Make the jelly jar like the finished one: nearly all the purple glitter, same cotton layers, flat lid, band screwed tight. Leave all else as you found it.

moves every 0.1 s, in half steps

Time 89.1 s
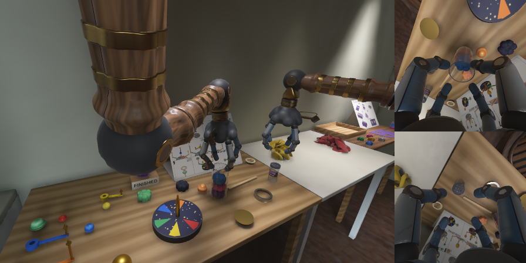C519 R594577438500600509405502468090t500445679i555500679m500555679r445500678e665505355 L527587411512599503407512464069t500545679i545500679m500456679r456501679e477525313

hold
L494476499500498500500t500501500i501500500m500498500r499499500
L481456502499494502500
L442464511496478505500m500499500
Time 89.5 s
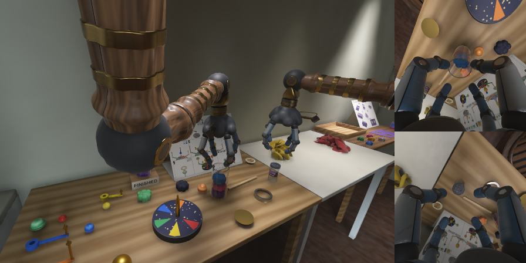C519 R594577438500600509405502468090t500445679i555500679m500555679r445500678e665505355 L524581411511599503409511460071t500546679i545500679m500454679r455500679e476525313

L406490518490462507500r499500500
L390518524491454509500
L391542522493456510500
L401560518496460509500
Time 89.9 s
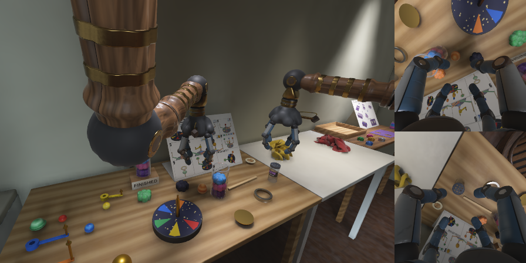C519 R594577438500600509405502468090t500445679i555500679m500555679r445500678e665505355 L503585416505600500424504435072t500546679i545500679m500454679r454500679e472523316

L416568516498466508500
L438558511501474507500
L461540504502484505500
L482520501503492503500
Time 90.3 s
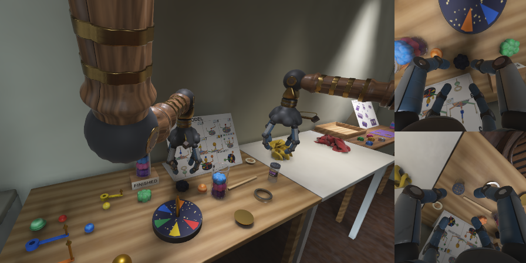C519 R594577438500600509405502468090t500445679i555500679m500555679r445500678e666505355 L489598419501600499439500421072t500546679i546500679m500454679r454500679e470523317

L494504499
hold
hold
hold
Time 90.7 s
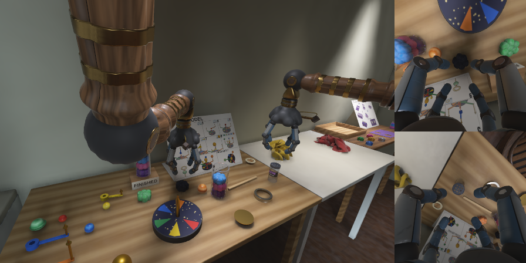C519 R594577438500600509405502468090t500445679i555500679m500555679r445500678e666505355 L488599419500600500440500420072t500546679i546500679m500454679r454500679e470523316

hold
hold
hold
hold
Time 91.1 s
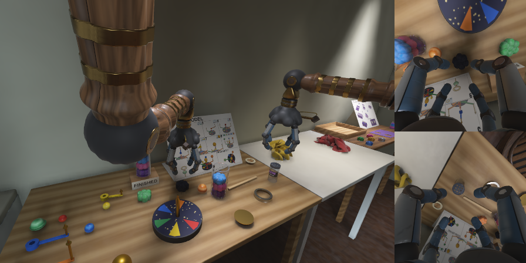C519 R594577438500600509405502468090t500445679i555500679m500555679r445500678e666505355 L488599420500600500440500420072t500546679i546500679m500454679r454500679e470523316

L499504497
L500526496
L500550496
L500564496
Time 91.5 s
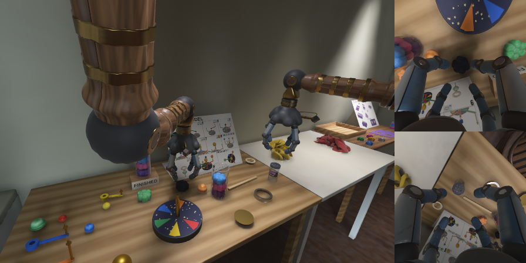C519 R594577438500600509405502468090t500445679i555500679m500555679r445500678e666505355 L488605419500600500440500420072t500546679i546500679m500454679r454500679e471523317

L499566497
L500558496e495494515
L500542496
L497520497
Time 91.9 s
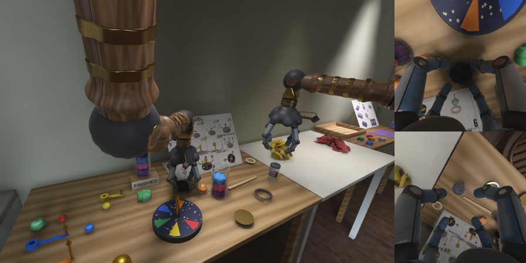C519 R594577438500600509405502468090t500445679i555500679m500555679r445500678e666506355 L488619419500600499440499420072t500546679i546500679m500454679r454500679e471522319

L499506497
hold
Lt500497500i498500500m500503500r503500500
Lt500494500i495500500m500505500r505500500
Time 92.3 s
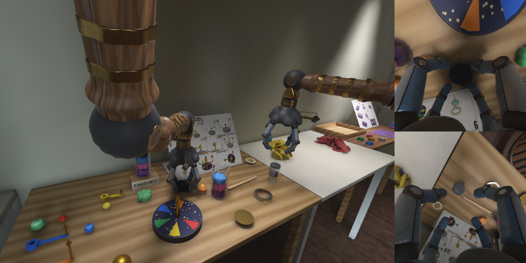C519 R594577438500600509405502468090t500445679i555500679m500555679r445500678e666506355 L488619419500600500440500420069t500544679i545500679m500456679r456500679e471522319

L499496497m500505500r505500500
Lt500494500i495500500m500505500r505500500
Lt500494500i495500500m500505500r505500500
Lt500494500i495500500m500505500r505500500
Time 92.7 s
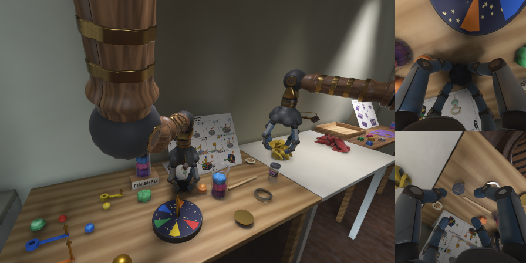C519 R594577438500600509405502468090t500445679i555500679m500555679r445500678e666506355 L488619419500600500440500420056t500537679i538500679m500461679r461500679e471522319

Lt500499500i495500500m500502500r505500500
Li495500500m500500499r500500499
Lt500495498i497500499m500505498r505500498
Lt500492497i493500497m500510497r509500497
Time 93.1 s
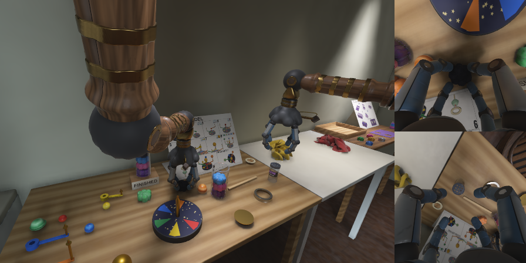C519 R594577438500600509405502468090t500445679i555500679m500555679r445500678e666506355 L488619419500600500440500420054t500536679i536500679m500462679r462499679e471522319

Lt500489496i489500495m500514495r514500495
Lr513501495
hold
hold
